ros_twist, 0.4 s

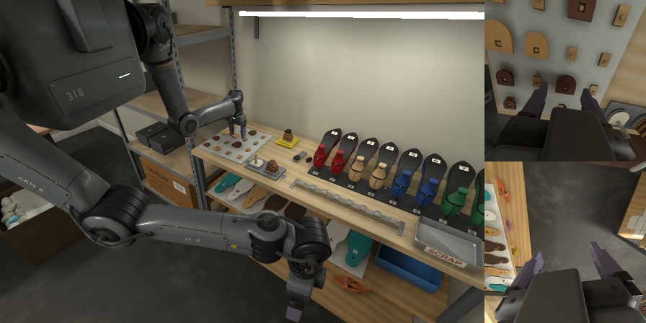R 584 -90 115, 0 0 -100, 0 -100 0, 94. L 128 641 76, 0 0 -100, 97 -25 0, 66. Base. Camera 577 -374 699, -32 75 -59, 93 36 -4

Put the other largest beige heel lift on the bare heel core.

right_twist: {linear: {x: 0.000, y: 0.000, z: 0.000}, angular: {x: 0.00, y: 0.00, z: 0.00}}
right_gripper: {position: 0.094}
left_twist: {linear: {x: -0.193, y: 0.140, z: -0.022}, angular: {x: 0.01, y: 0.00, z: 0.03}}
left_gripper: {position: 0.066}
cmd_vel: {linear: {x: 0.000, y: 0.000}, angular: {z: 0.000}}
